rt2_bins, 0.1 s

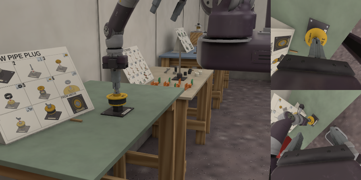R 333 -170 397, 43 3 -90, -57 -76 -30, 94. L 505 -80 113, -2 0 -100, -99 -15 2, 3. Base. Camera -20 970 395, 37 -89 -25, -92 -38 -1

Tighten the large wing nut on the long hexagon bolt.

0 128 128 128 128 128 128 0 128 128 128 127 127 87 255 128 128 128
